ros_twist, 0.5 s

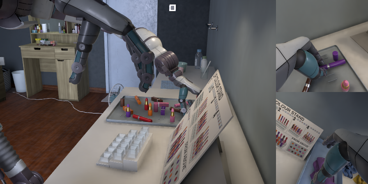R 622 -309 332, 0 0 -100, 100 0 0, 119, tips 21 -14 152, 30 130 154, 6 130 155. L 764 317 26, 2 -31 -95, -100 -5 0, 3, tips 22 -41 154, 24 -73 155, 9 -54 93. Base. Camera 793 -796 462, -22 93 -30, 97 23 0

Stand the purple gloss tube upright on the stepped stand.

right_twist: {linear: {x: 0.000, y: 0.000, z: 0.000}, angular: {x: 0.00, y: 0.00, z: 0.00}}
right_gripper: {position: 0.119}
right_thumb: {thumb_x: 0.000, thumb_y: 0.000, thumb_z: 0.000}
right_index: {index_x: 0.000, index_y: 0.000, index_z: 0.000}
right_middle: {middle_x: 0.000, middle_y: 0.000, middle_z: 0.000}
left_twist: {linear: {x: -0.003, y: -0.004, z: 0.068}, angular: {x: 0.00, y: 0.00, z: 0.00}}
left_gripper: {position: 0.000}
left_thumb: {thumb_x: 0.000, thumb_y: -0.004, thumb_z: 0.000}
left_index: {index_x: 0.001, index_y: 0.005, index_z: 0.000}
left_middle: {middle_x: 0.000, middle_y: 0.001, middle_z: -0.015}
cmd_vel: {linear: {x: 0.000, y: 0.000}, angular: {z: 0.000}}
